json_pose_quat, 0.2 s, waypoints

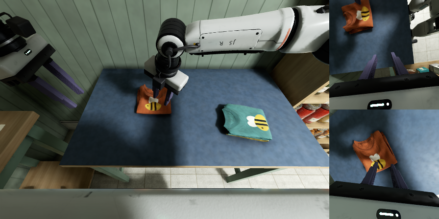R 476 12 91, 18 11 -98, -56 -81 -20, 43. L 411 287 171, 0 -26 -97, -100 1 0, 48. Base. Head 0 54. Camera 143 0 479, 58 0 -81, 0 -100 0
{"right": {"position": [0.476, 0.012, 0.091], "rotation": [0.081, -0.948, 0.300, -0.071], "gripper": 0.043}, "left": {"position": [0.411, 0.287, 0.171], "rotation": [0.092, 0.697, -0.705, 0.092], "gripper": 0.048}, "base": [0.000, 0.000, 0.000], "head": [-0.002, 0.950]}

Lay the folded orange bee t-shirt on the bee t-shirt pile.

{"right": {"position": [0.472, 0.018, 0.087], "rotation": [0.078, -0.924, 0.368, -0.072], "gripper": 0.046}}
